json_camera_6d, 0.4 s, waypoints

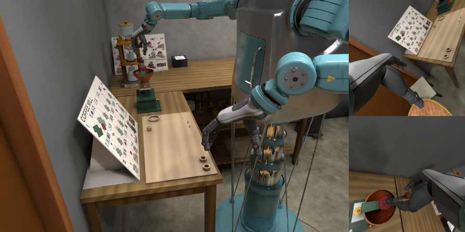R -178 -333 1304, 5 89 45, -83 -21 52, 25, tips 15 19 124, 15 74 126, 6 44 74. L 139 75 598, 5 89 45, 93 12 -34, 96, tips 15 12 123, 21 -106 124, 4 -106 125. Base. Camera 588, -5 -89 -46
{"right": {"position": [-0.178, -0.333, 1.304], "rotation": [-0.559, 0.403, -0.724, -0.827, -0.214, 0.519], "gripper": 0.025, "thumb": [0.015, 0.019, 0.124], "index": [0.015, 0.074, 0.126], "middle": [0.006, 0.044, 0.074]}, "left": {"position": [0.139, 0.075, 0.598], "rotation": [0.357, -0.440, 0.824, 0.933, 0.121, -0.339], "gripper": 0.096, "thumb": [0.015, 0.012, 0.123], "index": [0.021, -0.106, 0.124], "middle": [0.004, -0.106, 0.125]}, "base": [0.000, 0.000, 0.000]}

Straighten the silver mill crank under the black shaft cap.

{"right": {"position": [-0.187, -0.341, 1.353], "rotation": [-0.398, 0.436, -0.807, -0.915, -0.133, 0.380], "gripper": 0.025, "thumb": [0.015, 0.019, 0.124], "index": [0.015, 0.075, 0.126], "middle": [0.006, 0.044, 0.074]}, "left": {"position": [0.139, 0.075, 0.598], "rotation": [0.357, -0.440, 0.824, 0.933, 0.121, -0.340], "gripper": 0.096, "thumb": [0.015, 0.012, 0.123], "index": [0.021, -0.106, 0.124], "middle": [0.004, -0.106, 0.125]}, "base": [0.000, 0.000, -0.001]}
